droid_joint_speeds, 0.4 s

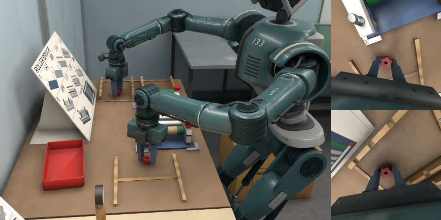R joints 93 37 -107 68 -82 77 -121, 576 -268 17, 1 1 -100, -49 -87 -1, 34. L joints 82 47 -89 95 -96 86 106, 487 232 18, 0 0 -100, -84 54 0, 31. Torso joints 354. Base. Camera 557 1135 647, -12 -88 -45, -99 12 3

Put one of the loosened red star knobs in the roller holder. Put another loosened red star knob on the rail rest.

[0.00, 0.00, 0.00, 0.01, 0.00, 0.00, 0.00, 0.53, 0.00, 0.00, 0.00, 0.00, 0.00, 0.00, 0.00, 0.53, 0.000, 0.000, 0.000, 0.000]
